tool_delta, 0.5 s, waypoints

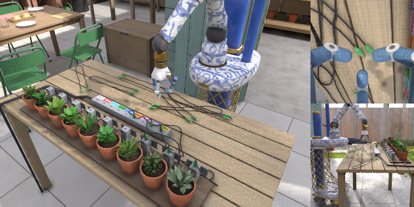R 22 626 954, 1 100 -1, -98 1 -19, 33, tips 0 -24 132, 21 12 133, -21 12 133. Base. Camera 736, -1 58 81, 100 1 0

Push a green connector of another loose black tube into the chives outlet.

R500501568499499501501t500499500i500500500m500500499
